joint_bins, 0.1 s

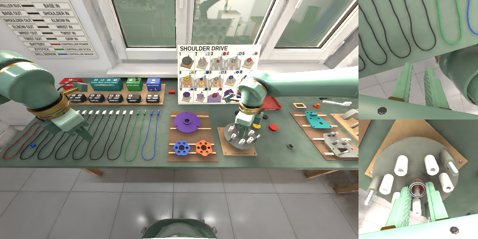R joints 120 45 -121 108 -114 96 -21, 483 -263 76, -14 -18 -97, 78 -63 0, 24. L joints 107 73 -86 130 -125 114 -11, 416 304 158, 0 0 -100, -52 -85 0, 20. Torso joints 188. Base. Head 0 51. Camera 213 0 494, 63 0 -78, 0 -100 0

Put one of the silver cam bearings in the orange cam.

126 138 132 135 126 118 132 1 128 128 128 128 128 128 128 46 128 128 128 128 128 128
